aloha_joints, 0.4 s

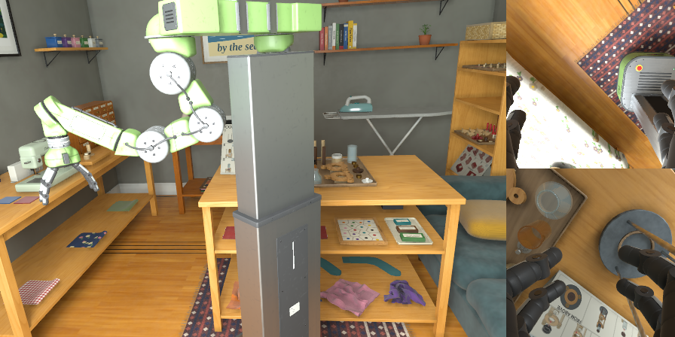R joints 55 6 74 20 136 126 -3, 368 -599 240, 0 1 -100, 11 99 1, 52, tips 18 -34 147, 18 34 147, -18 34 147, -18 -34 147. L joints 48 -30 89 59 72 -161 113, 325 471 288, 0 0 -100, 0 -100 0, 126, tips 18 74 147, 18 -74 147, -18 -74 147, -18 74 147. Torso joints 823. Base. Camera -880 739 685, 73 -61 -31, -66 -75 -5
[0.846, -0.521, 1.547, 1.027, 1.252, -2.811, 1.975, 1.00, 0.018, 0.074, 0.147, 0.018, -0.074, 0.147, -0.018, -0.074, 0.147, -0.018, 0.074, 0.147, 0.955, 0.105, 1.294, 0.352, 2.373, 2.199, -0.044, 0.41, 0.018, -0.034, 0.147, 0.018, 0.034, 0.147, -0.018, 0.034, 0.147, -0.018, -0.034, 0.147, 0.823, 0.000, 0.000, 0.000]

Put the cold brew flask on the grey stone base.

[0.847, -0.502, 1.529, 1.023, 1.244, -2.803, 1.967, 1.00, 0.018, 0.074, 0.147, 0.018, -0.074, 0.147, -0.018, -0.074, 0.147, -0.018, 0.074, 0.147, 1.099, 0.129, 1.089, 0.397, 2.492, 1.980, -0.064, 0.41, 0.018, -0.034, 0.147, 0.018, 0.034, 0.146, -0.018, 0.034, 0.146, -0.018, -0.034, 0.146, 0.823, 0.000, 0.000, 0.000]
